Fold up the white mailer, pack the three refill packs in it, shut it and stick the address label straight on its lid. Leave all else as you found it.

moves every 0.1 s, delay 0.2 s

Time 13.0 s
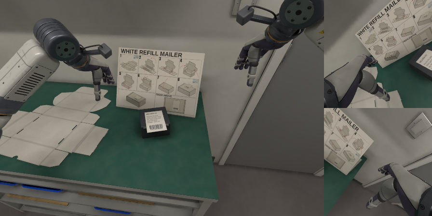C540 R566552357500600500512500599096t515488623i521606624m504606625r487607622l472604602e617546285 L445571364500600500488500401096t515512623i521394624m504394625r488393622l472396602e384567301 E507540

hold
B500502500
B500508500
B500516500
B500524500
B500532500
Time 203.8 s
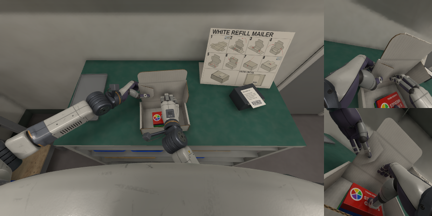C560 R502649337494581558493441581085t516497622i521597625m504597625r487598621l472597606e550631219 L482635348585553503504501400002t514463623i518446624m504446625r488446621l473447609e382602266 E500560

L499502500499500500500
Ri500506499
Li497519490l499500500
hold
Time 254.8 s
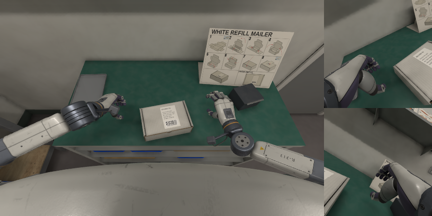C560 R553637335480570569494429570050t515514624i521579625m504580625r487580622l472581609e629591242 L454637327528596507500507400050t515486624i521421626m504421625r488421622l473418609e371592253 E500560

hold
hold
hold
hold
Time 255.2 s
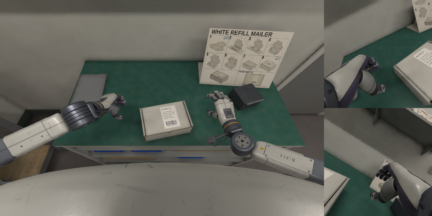C560 R553637335480570569494429570050t515514624i521579625m504580625r487580622l472581609e629591242 L454637327528596507500507400050t515486624i521421626m504421625r488421622l473418609e371592253 E500560

done
